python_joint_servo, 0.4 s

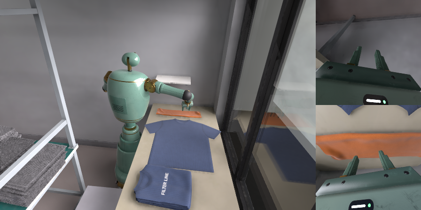R joints 7 85 -29 104 97 -48 -6, 407 -457 882, 35 19 -92, -54 84 -2, 60. L joints 38 44 -81 128 53 -105 116, 318 159 813, 31 1 -95, -2 100 0, 39. Torso joints 363. Base. Camera -1313 -992 1877, 79 40 -47, 46 -89 1
right.servo_j([0.123, 1.492, -0.514, 1.822, 1.687, -0.838, -0.103])
right.gripper.move(0.060)
left.servo_j([0.659, 0.771, -1.407, 2.233, 0.933, -1.828, 2.019])
left.gripper.move(0.039)
torso.move(0.363)
base.move(0.000, 0.000, 0.000)

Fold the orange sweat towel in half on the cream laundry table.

right.servo_j([0.015, 1.638, -0.619, 2.089, 1.140, -0.548, 0.542])
right.gripper.move(0.050)
left.servo_j([0.659, 0.771, -1.407, 2.233, 0.934, -1.829, 2.020])
